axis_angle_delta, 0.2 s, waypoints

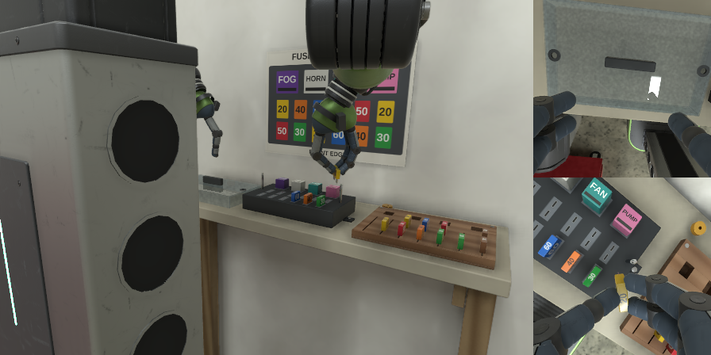R 414 -73 980, 32 3 -95, 64 -74 19, 2, tips 0 -9 143, 12 10 146, -12 10 146. L 405 312 986, 4 1 -100, -1 -100 -1, 80, tips 0 49 145, 12 -48 147, -12 -48 147. Base. Camera -296 -344 1118, 83 52 -22, 54 -84 1

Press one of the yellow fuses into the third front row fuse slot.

right position: 0.0 4.4 -0.4; rotation: 0.05 0.42 -0.91 25.6; gripper: 0.0; thumb: 0.0 2.7 -1.6; index: 0.0 -2.5 -1.3; middle: 0.0 -2.5 -1.3
left position: 0.0 0.0 0.0; gripper: 8.1; thumb: 0.0 0.0 0.1; index: 0.0 0.0 0.0; middle: 0.0 0.0 0.0
base: 0.0 0.0 0.0
